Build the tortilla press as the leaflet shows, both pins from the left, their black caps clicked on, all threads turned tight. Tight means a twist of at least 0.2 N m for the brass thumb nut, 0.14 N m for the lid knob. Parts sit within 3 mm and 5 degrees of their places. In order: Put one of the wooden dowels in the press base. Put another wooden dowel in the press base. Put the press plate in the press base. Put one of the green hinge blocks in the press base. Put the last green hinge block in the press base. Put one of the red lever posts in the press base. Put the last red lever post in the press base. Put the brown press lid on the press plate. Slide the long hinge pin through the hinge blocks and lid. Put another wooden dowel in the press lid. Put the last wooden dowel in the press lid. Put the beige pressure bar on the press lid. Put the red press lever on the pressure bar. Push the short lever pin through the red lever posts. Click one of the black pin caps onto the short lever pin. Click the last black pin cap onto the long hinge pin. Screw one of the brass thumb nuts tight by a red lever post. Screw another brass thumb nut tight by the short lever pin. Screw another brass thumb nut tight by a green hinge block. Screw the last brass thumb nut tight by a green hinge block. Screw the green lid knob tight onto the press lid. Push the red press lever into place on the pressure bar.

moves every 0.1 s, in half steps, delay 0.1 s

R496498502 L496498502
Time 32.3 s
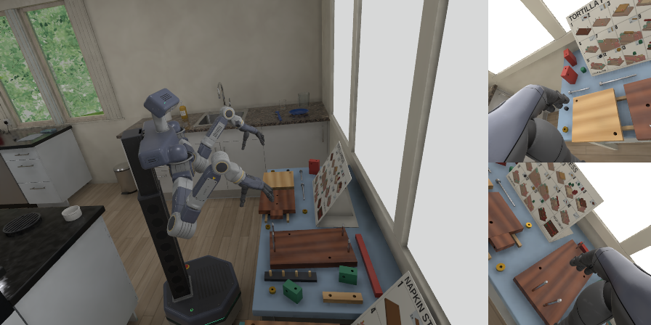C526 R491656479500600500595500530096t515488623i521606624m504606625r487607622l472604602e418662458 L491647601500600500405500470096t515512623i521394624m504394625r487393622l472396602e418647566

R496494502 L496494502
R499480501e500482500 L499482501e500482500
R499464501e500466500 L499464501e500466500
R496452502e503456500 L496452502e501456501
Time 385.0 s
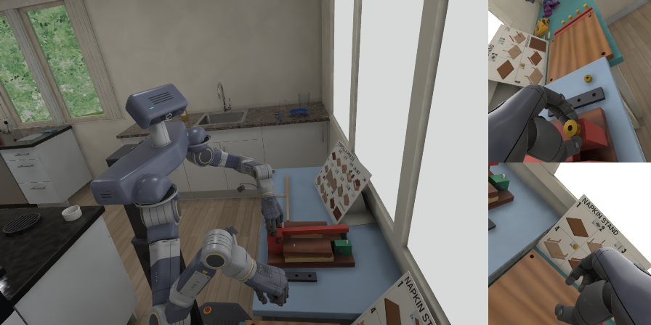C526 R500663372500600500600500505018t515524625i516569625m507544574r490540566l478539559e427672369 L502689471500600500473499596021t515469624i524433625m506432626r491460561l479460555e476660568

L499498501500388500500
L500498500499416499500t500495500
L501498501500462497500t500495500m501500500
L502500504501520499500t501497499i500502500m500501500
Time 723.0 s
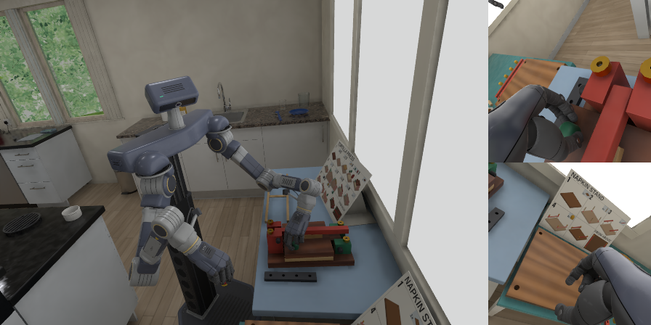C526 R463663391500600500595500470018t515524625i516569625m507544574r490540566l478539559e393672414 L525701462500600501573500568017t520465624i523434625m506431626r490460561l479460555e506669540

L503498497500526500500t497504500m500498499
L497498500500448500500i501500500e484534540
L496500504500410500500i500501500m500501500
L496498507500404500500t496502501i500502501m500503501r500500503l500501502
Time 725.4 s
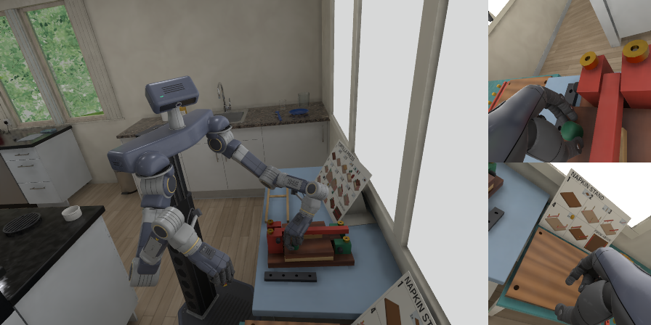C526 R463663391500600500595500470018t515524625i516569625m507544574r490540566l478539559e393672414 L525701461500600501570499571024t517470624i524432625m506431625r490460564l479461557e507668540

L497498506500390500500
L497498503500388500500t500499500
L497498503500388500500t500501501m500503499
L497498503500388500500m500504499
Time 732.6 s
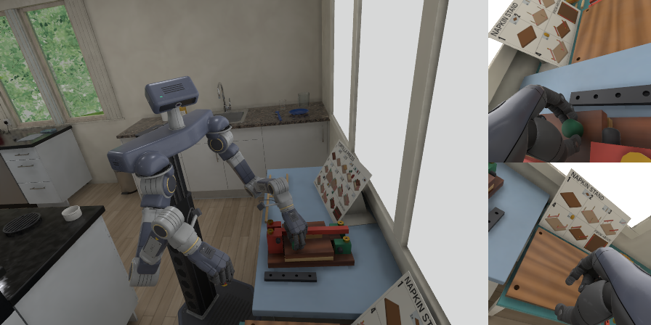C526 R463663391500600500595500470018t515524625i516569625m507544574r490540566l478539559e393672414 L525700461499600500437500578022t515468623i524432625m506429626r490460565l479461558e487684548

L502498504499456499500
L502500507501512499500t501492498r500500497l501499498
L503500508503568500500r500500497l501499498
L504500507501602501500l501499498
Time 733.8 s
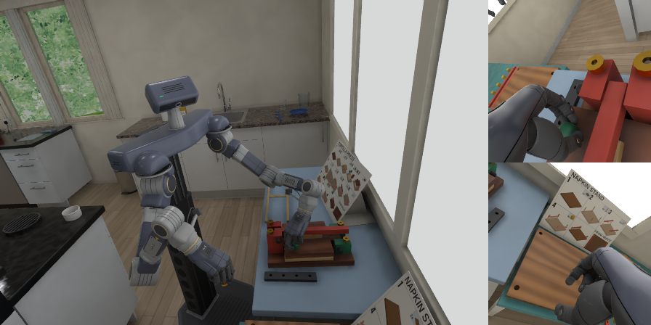C526 R463663391500600500595500470018t515524625i516569625m507544574r490540566l478539559e394672414 L525701462500600502579499561015t521464623i523436624m506431625r490458556l478459551e510665541

L501496499497476500500t498504500
L497498503497412500500t498501500i500499500
L497496506497390500500m500502500
L497496506499388501500m500503500e445566561
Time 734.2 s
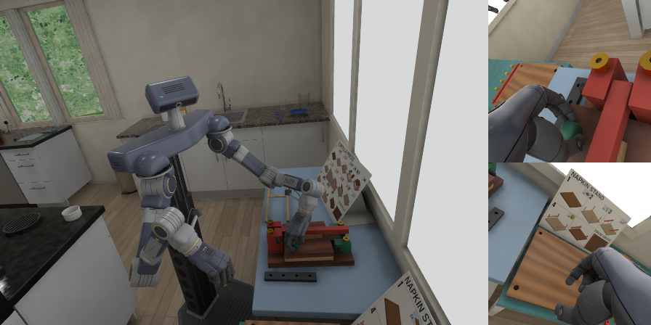C526 R463663391500600500595500470018t515524625i516569625m507544574r490540566l478539559e394672414 L525701461501600501562499578023t520469623i523434625m505429625r490458558l478460552e509666541

L497498503499390501500
L499498501500390500500i500501500m500504499
L499498501500388500500i499502500m500504499
L500498503500388500500t496499501i500498501m501501500r500502508l501501507
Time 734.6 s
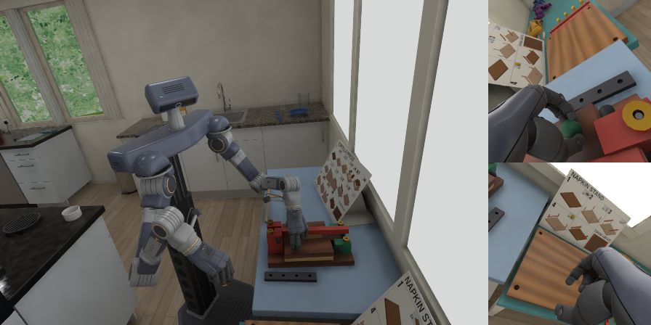C526 R463663391500600500595500470018t515524625i516569625m507544574r490540566l478539559e393672413 L525700461500600500484500599022t519468623i523433625m505430625r490458558l478460552e496679551

L500500506500388500500m501500500
L502498504501412499500r500501507
L500498503500456497500t499499499i500503499m500503499
L502500504501512499500t500495498i499506499m500505499r500499498l500500499
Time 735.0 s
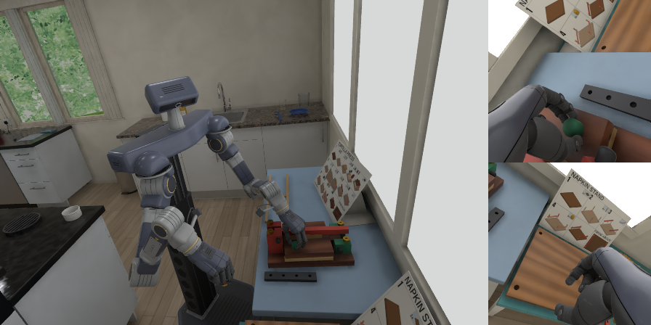C526 R463663391500600500595500470018t515524625i516569625m507544574r490540566l478539559e394672413 L525700461500600500424500564024t516468625i524430626m506429625r490460566l479461559e487684547

L500502506501568501500t500494498r500500497l500500497
L500500506500602500500t500494498l501500497
L499498504500612500500t500494498i500506499r500500497
L499500501500614500500t499493498i500508498m500504498r500500497l501499498e567458508
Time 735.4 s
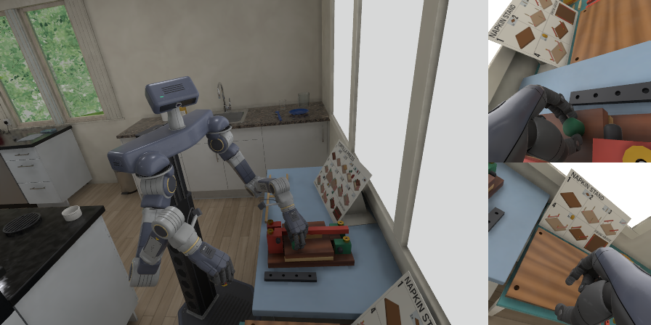C526 R463663391500600500595500470018t515524625i516569625m507544574r490540566l478539559e394672413 L525700462500600501466499594021t517467624i523430626m506431625r490460563l479461556e490683550

L500498503499616501500m500505498l500500498
L503498503499614501500t497492498i499505499m500506498r500500497l500500498
L504498501497614500500i499503499l500500498
L503496500497614500500t498497499i500501500m500503499r500500499l500500499
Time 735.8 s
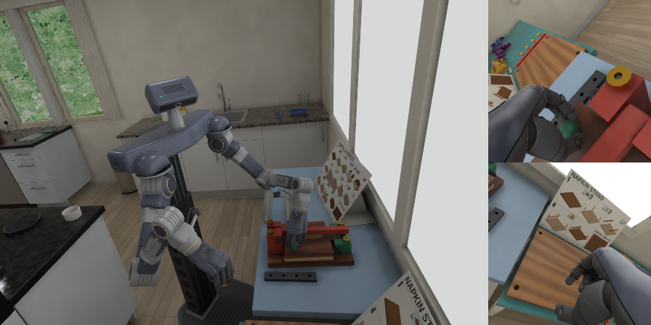C526 R463663391500600500595500470018t515524625i516569625m507544574r490540566l478539559e393672414 L525701462501600502548498588018t519466623i524435625m506431625r490460560l479460554e504672548

L504496498499612501500t499501500i501498500m500499500r500500501l500500501
L503494497497566503500t497504500i501496500m500498500
L500496497497486503500i500497500m500497500
L497498503497428500500m500499500r500500501
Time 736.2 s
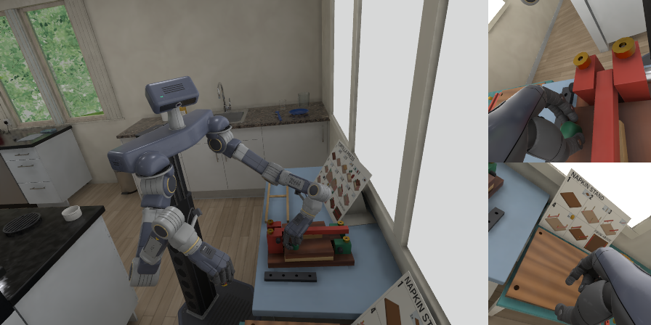C526 R463663391500600500595500470018t515524625i516569625m507544574r490540566l478539559e394672414 L526701461500600501585500553023t520469624i524433625m506429625r491460560l479460554e512660537

L497496506499408499500m500502500
L497496506500406500500t499499500m500503500e458556559
L497498503500406500500
L499500501500406500500t497500501i500498501m501500500r499500505l500501505
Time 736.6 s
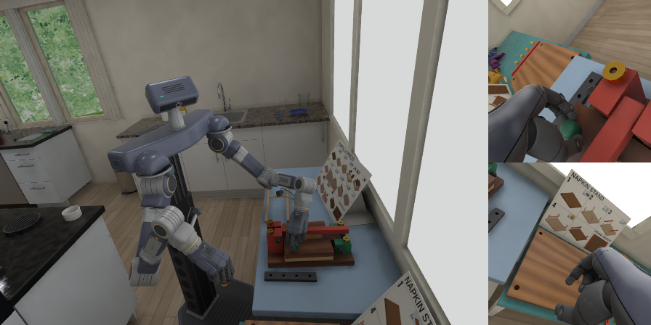C526 R463663391500600500595500470018t515524625i516569625m507544574r490540566l478539559e393672414 L525700462500600501531499595023t518468623i524432625m506429626r491460561l479460555e503673550

L499500501499406501500t497499501m500500499
L499498501499428501500
L499498504500466500500t499497500m500501500
L500500503501512499500t500498499i500503499m500502500
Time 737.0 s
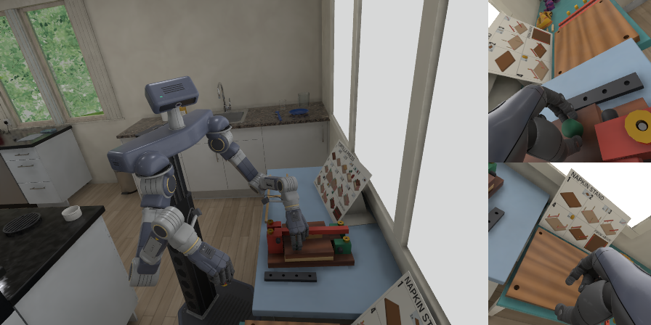C526 R463663391500600500595500470018t515524625i516569625m507544574r490540566l478539559e393672414 L525700461499600500482500598024t515468624i524430626m506428625r490460566l478461559e495680552

L500500503501558499500t501494498i499505499m500504499r500499498l501499498
L500500503500586500500t501491497i499507499m500506499r500500497
L500498503499594501500i499505499m500506498l501499497
L501498501499594501500t499492498r500500497
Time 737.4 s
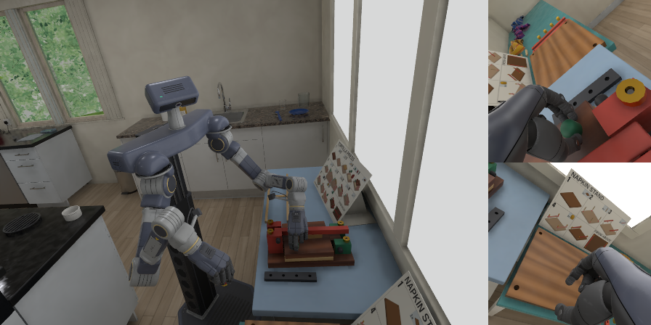C526 R463663391500600500595500470018t515524625i516569625m507544574r490540566l478539559e394672414 L525701462500600501535499594019t518466624i523433625m506430625r490460563l479460557e504673549

L501498501500594500500t497492497m500505498r500500497l501500498
L501498501500594500500t497496499i500501500m500502500r500500499l500500499
L501498499499596501500t498501500i500498500m500500501r500500502l500500501
L501496496497574500500t497504501i500496501m500498501r500500502
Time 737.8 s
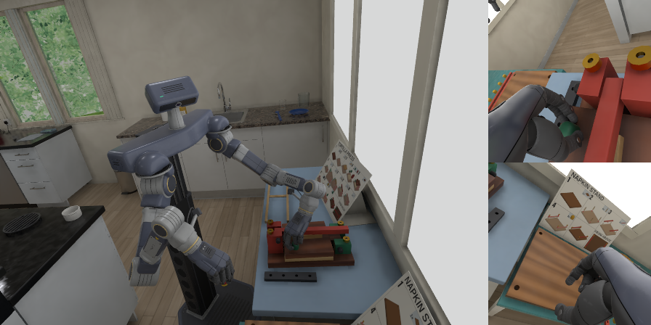C526 R463663391500600500595500470018t515524625i516569625m507544574r490540566l478539559e394672414 L525701462500600501582499557016t521464623i523435625m506430625r490460561l479460556e511663540

L500496497499536501500m500497500
L497498500500510500500m500498500
Lm500502500
Lt498499499m500504500
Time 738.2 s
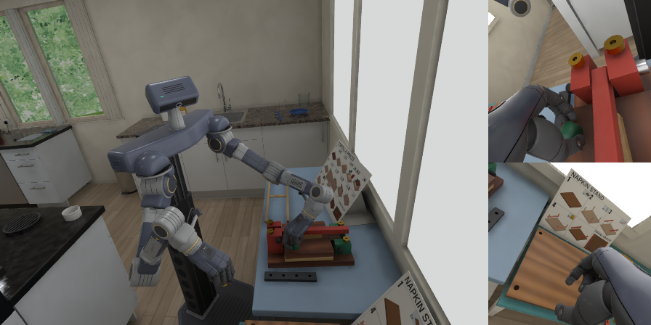C526 R463663391500600500595500470018t515524625i516569625m507544574r490540566l478539559e394672414 L526700461500600500594500534025t520469624i523432625m506428625r490460563l479460557e514656532

L497498503500476500500
L497498503500430500500t498498499e486548561
L497498503500400500500t498497499
L496498504500390500500
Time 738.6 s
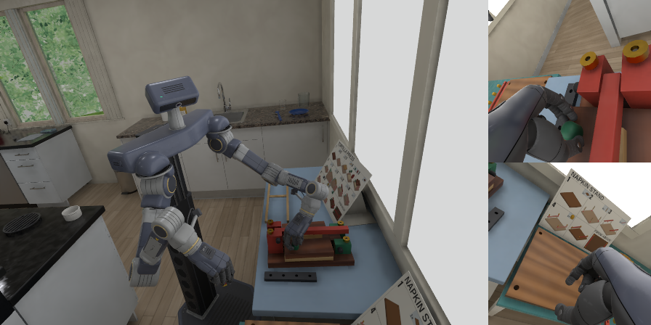C526 R463663391500600500595500470018t515524625i516569625m507544574r490540566l478539559e393672414 L526700461500600501577499564024t518470624i523432625m506431625r490460563l479460557e513661538

L496498504500388500500
L496498504500388500500t500497499m500502499
L497498503500388500500t501499500
L499498501500388500500
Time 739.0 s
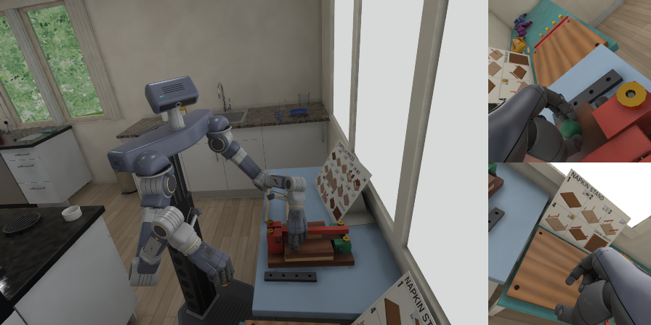C526 R463663391500600500595500470018t515524625i516569625m507544574r490540566l478539559e393672414 L525700461500600501505499600023t517468623i523431626m506429626r490460563l479460557e500676551

L500498503500388500500t498505501m500502499r500500503l500501503
L499500504500388500500t498500500i500503499m500504499r500500502l500501502
L499500504500414497500t498495499i500506499m500506499r500499499l500500499
L499498504500458497500t500491498i499507499m499507498r500500497l501500497
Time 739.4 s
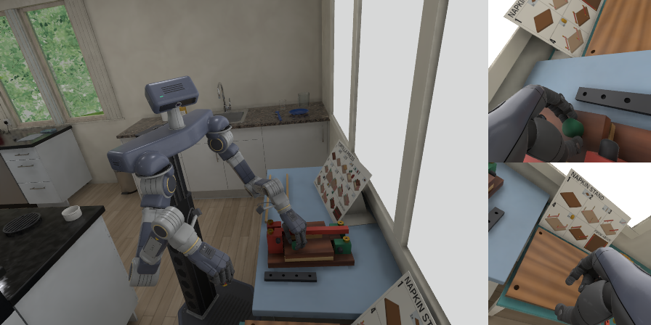C526 R463663391500600500595500470018t515524625i516569625m507544574r490540566l478539559e393672414 L524700461499600499431500572024t516469624i524431625m507429625r490460565l478461559e489683550

L502500504501514499500t500494498i499505499m499505498r500500497l501499497e512496508
L502500507503568500500t501493498r500500497l501499498
L502500507501600501500r500500497l501499498
L503500506500612500500t498493498i500505499l500500498
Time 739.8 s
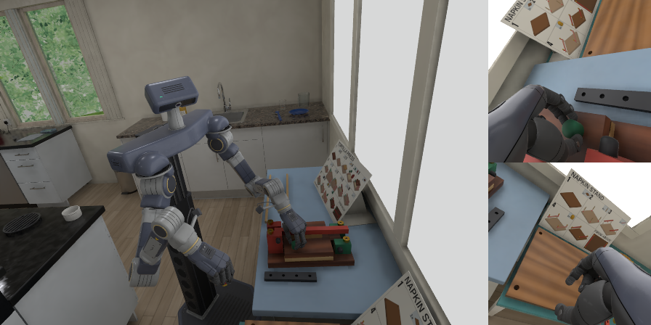C526 R463663391500600500595500470018t515524625i516569625m507544574r490540566l478539559e394672414 L525700461500600501448500585021t517468623i523432625m505431625r490460561l479460555e490683551

L500498503500616500500r500499497l500500498
L500498503500614500500t497494498l500500498
L503498503499614501500
L507498501499614501500t494495498i499502499m501505499r500499498l500499498
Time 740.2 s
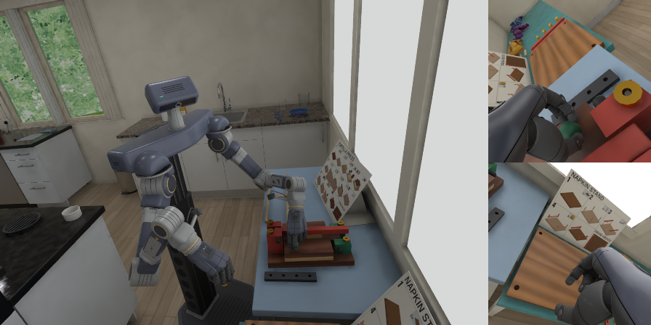C526 R463663391500600500595500470018t515524625i516569625m507544574r490540566l478539559e393672414 L525700462501600501538499592018t519466623i524436625m505431625r490459558l479460553e505672550

L503498500499614501500t497497500i499500500m501502500r500500499l500500499
L504496498497614500500t500501500i500499500m499500500r500500501l500500501
L503494497496564502500t499503501i501497501m499498500
L499494499497476503500t499502500
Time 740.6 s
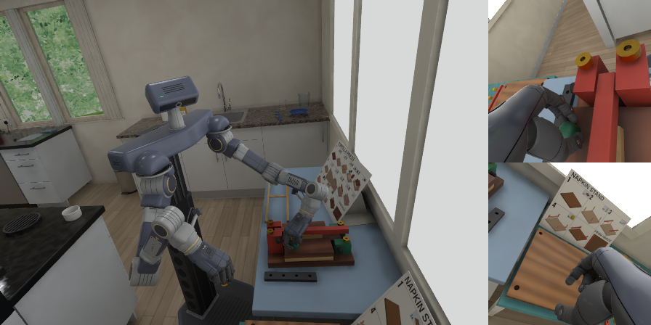C526 R463663391500600500595500470018t515524625i516569625m507544574r490540566l478539559e394672414 L525701462500600501589499546020t521468623i523435625m505431625r490459558l478460553e514658536

L497496503499414501500m500499500e475556570
L497496506500392500500m500503500
L496496504500388500500
L496498502499388499500
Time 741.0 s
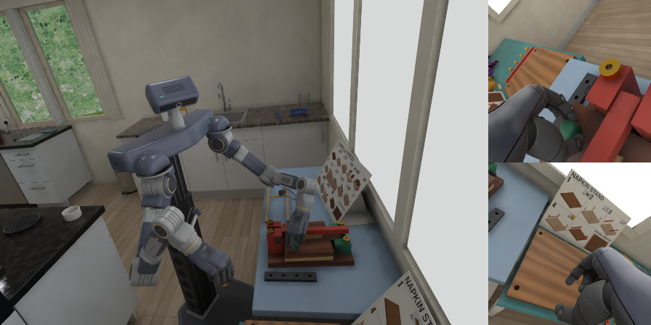C526 R463663391500600500595500470018t515524625i516569625m507544574r490540566l478539559e393672414 L525700462500600501545499589022t519469623i524434625m505429625r490459559l478460553e509668547

L499498501500388500500m500504499
L500498503500388500500i499500499m500505498
L500500503500388500500t496500501i499500500m501501499r500501507l501501506
L499500504500388500500m501500500
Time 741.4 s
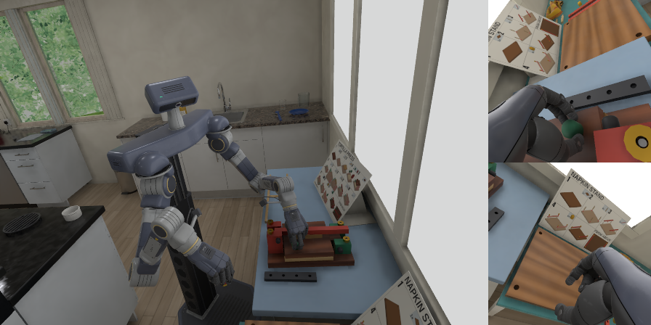C526 R463663391500600500595500470018t515524625i516569625m507544574r490540566l478539559e393672414 L524700461499600500454499589023t518469623i524432625m505430625r490459560l479460554e492681552

L499498504499414499500t497504501i500499500
L500498503500458497500t499499499i500502499m500502499
L502500504501512499500t500494498i499505499m500505498r500500498l500500498
L500500506503568500500t501490497i499507499m500506498r500500497
